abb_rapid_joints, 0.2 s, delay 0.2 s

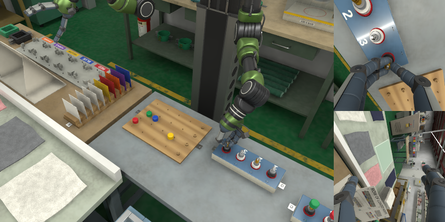R joints 14 15 117 0 -109 0, 648 -363 402, 87 -22 -44, 43 -11 90, 126, tips 0 -75 146, 12 74 147, -12 74 147. L joints 31 -1 91 36 -71 114, 464 382 72, 0 0 -100, 88 -47 0, 0, tips 0 9 145, 12 -8 146, -12 -8 146. Torso joints 819. Base. Camera 1138 626 897, -56 -45 -69, -61 79 -1
T_ROB_R: MoveAbsJ [14.1,15.5,117.3,0.1,-108.7,-0.1], vmax, fine, tool0;
T_ROB_R: g_MoveTo 126.1;
T_ROB_R: Set_thumb [0.0,-74.9,145.6];
T_ROB_R: Set_index [11.5,73.7,146.7];
T_ROB_R: Set_middle [-11.5,73.7,146.7];
T_ROB_L: MoveAbsJ [31.3,-0.8,90.5,35.9,-70.7,114.0], vmax, fine, tool0;
T_ROB_L: g_MoveTo 0.4;
T_ROB_L: Set_thumb [0.0,9.4,144.9];
T_ROB_L: Set_index [11.5,-7.9,146.2];
T_ROB_L: Set_middle [-11.5,-8.3,145.8];
Set_torso [818.7];
Set_base [0.0,0.0,0.0];

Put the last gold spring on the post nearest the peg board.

T_ROB_R: Set_index [11.5,73.6,146.8];
T_ROB_R: Set_middle [-11.5,73.6,146.8];
T_ROB_L: MoveAbsJ [31.3,-0.8,89.7,36.2,-70.0,113.3], vmax, fine, tool0;
T_ROB_L: g_MoveTo 0.0;
T_ROB_L: Set_thumb [0.0,5.5,143.4];
T_ROB_L: Set_index [11.5,-6.4,145.4];
T_ROB_L: Set_middle [-11.5,-4.3,144.8];
